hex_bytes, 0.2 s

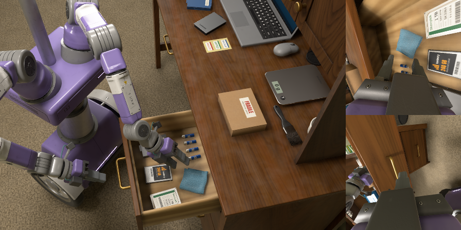R -250 1231 617, 81 58 7, -58 81 -5, 0. L 27 1206 665, 64 76 -11, -75 65 13, 50. Camera 1300, 0 81 59, 100 0 0

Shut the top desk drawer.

7F77E282C800800800FFF8037D47AF7EF8027FF776
